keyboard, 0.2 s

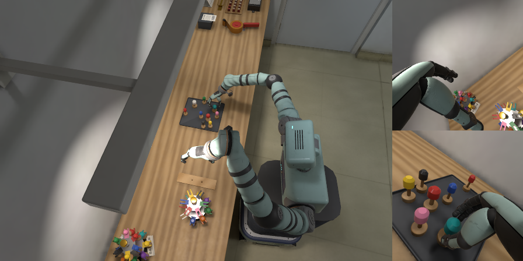R 44 1436 1003, 1 93 -37, -100 0 -2, 37, tips 13 14 105, 18 64 106, 4 64 106. L -40 857 366, 0 100 0, 99 0 -11, 81, tips 13 10 103, 18 -89 104, 3 -90 105. Base. Camera 1498, -5 87 49, 100 6 0

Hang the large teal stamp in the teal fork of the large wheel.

-
